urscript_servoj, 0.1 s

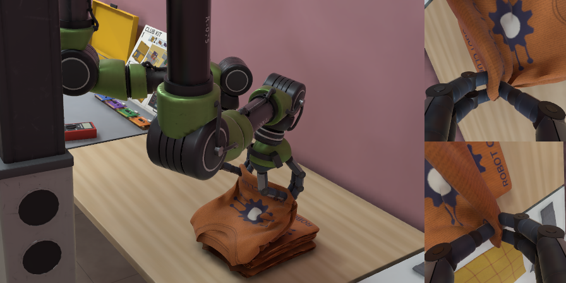R joints -27 -4 98 9 -104 43, 435 -69 175, 44 -11 -89, 87 -22 45, 2, tips 0 -8 141, 12 11 145, -12 10 144. L joints -24 -9 103 0 -107 2, 414 75 175, 42 -17 -89, -83 34 -45, 1, tips 0 8 141, 12 -12 145, -12 -8 143. Torso joints 833. Base. Camera -319 -920 770, 50 77 -39, 85 -52 6
servoj([-0.4707, -0.0675, 1.7169, 0.1539, -1.8236, 0.7421]) # right
rq_move(251) # right
set_thumb([0.000, -0.008, 0.141]) # right
set_index([0.012, 0.011, 0.145]) # right
set_middle([-0.012, 0.010, 0.144]) # right
servoj([-0.4174, -0.1500, 1.7966, 0.0072, -1.8756, 0.0313]) # left
rq_move(254) # left
set_thumb([0.000, 0.008, 0.141]) # left
set_index([0.012, -0.012, 0.145]) # left
set_middle([-0.012, -0.008, 0.143]) # left
set_torso([0.833])
set_base([0.000, 0.000, 0.0000])

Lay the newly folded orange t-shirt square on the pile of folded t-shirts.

servoj([-0.4303, 0.0080, 1.5884, 0.1840, -1.8158, 0.7096]) # right
rq_move(255) # right
set_thumb([0.000, 0.013, 0.128]) # right
set_index([0.012, -0.009, 0.135]) # right
set_middle([-0.012, -0.009, 0.135]) # right
servoj([-0.3925, -0.0711, 1.6717, -0.0016, -1.8858, 0.0052]) # left
rq_move(255) # left
set_thumb([0.000, -0.014, 0.128]) # left
set_index([0.012, 0.009, 0.135]) # left
set_middle([-0.012, 0.008, 0.135]) # left
